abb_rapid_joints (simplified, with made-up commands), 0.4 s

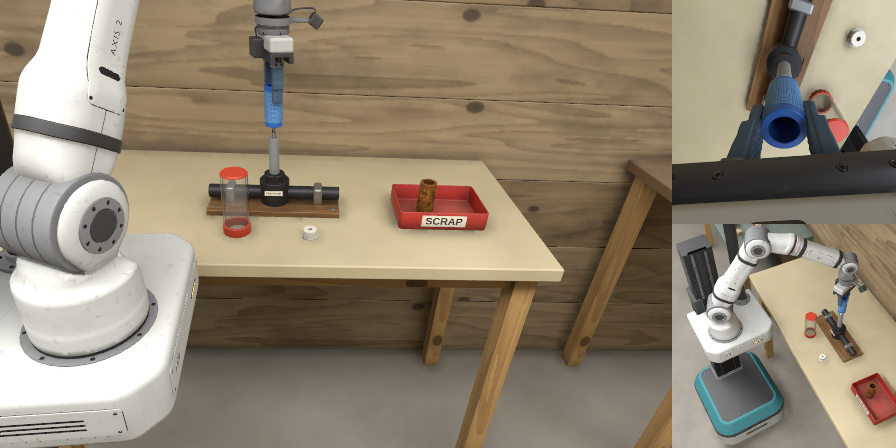R joints -63 24 92 1 65 -135, 306 487 265, -1 0 -100, 31 -95 0, 35. Torso joints 491. Base. Camera 302 -510 552, 13 85 -52, 99 -12 5
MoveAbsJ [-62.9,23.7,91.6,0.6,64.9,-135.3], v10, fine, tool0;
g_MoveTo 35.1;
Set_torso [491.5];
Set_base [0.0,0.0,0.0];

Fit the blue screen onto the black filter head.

MoveAbsJ [-62.9,25.7,94.3,0.6,60.3,-135.4], v100, fine, tool0;
g_MoveTo 29.2;
Set_base [0.2,0.0,0.0];
